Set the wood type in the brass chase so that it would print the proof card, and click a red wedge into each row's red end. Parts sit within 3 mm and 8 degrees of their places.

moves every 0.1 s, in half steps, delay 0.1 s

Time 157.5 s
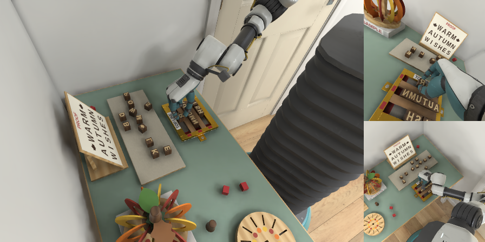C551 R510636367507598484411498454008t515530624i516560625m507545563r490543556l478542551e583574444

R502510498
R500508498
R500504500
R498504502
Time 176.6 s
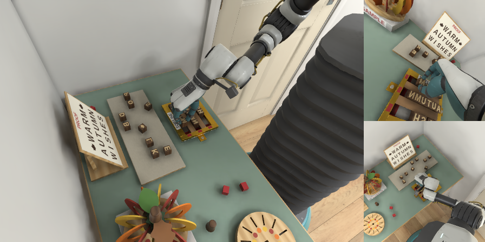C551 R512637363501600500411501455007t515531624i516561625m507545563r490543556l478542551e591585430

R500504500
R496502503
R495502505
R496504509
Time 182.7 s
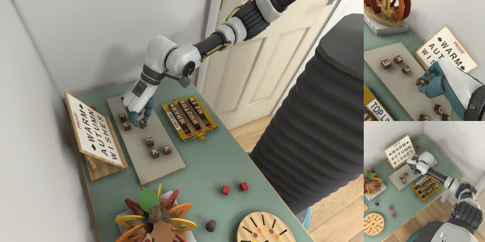C551 R480633357500600500432500426006t515532624i515561625m506544569r490540561l479539555e561578420

R571484506500520500500m500500497r500501497l500501498
R595492507500528500500
R610498508500532500500t501513496m500500497l500501498
R612500508500532500500
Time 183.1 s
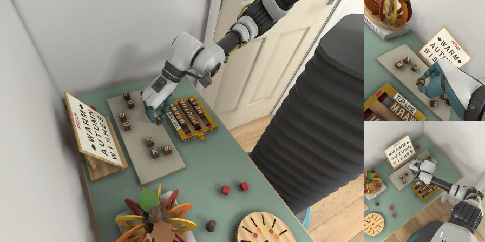C551 R495630358500600500422500438007t515532624i516561625m506544565r490541558l479540553e570580428

R597508507500528498500m500501498r499501499l500501499
R570516504500522498500
R541518502500512500500
R516512499i502488496r500502499l500501499
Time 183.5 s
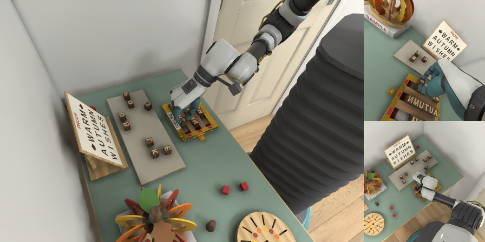C551 R513632360500600499411500454007t515532624i515561625m506545563r490541557l478541552e590585429

R504506497
R500502498
hold
hold
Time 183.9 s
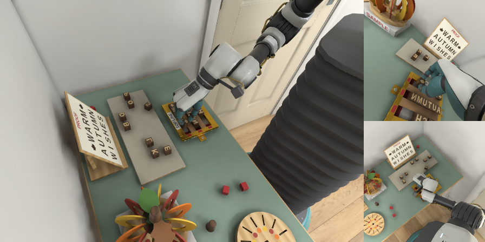C551 R514634360500600499411499454007t515532624i516561625m506545563r490543556l478542551e593586428

hold
hold
hold
R499498496
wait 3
R500498498500502500500
hold
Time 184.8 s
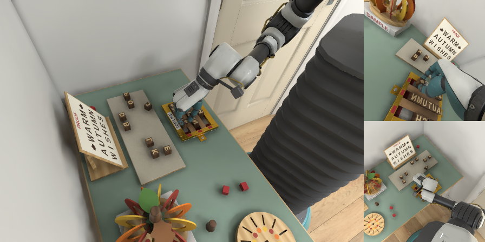C551 R514634360500600500411499454007t515532624i516561625m506545563r490543556l478542551e593586427

R502498498
hold
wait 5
R502500500
R502502500500500502500
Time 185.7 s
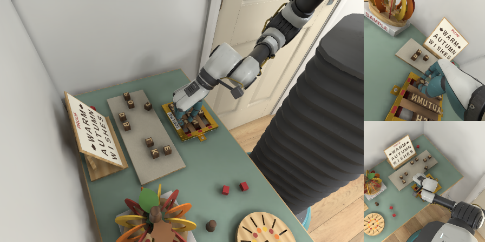C551 R514634360500600499411499455007t515532624i516561625m506545563r490543556l478542551e593586427

R502506502
R502508500
R502510500
R500510498
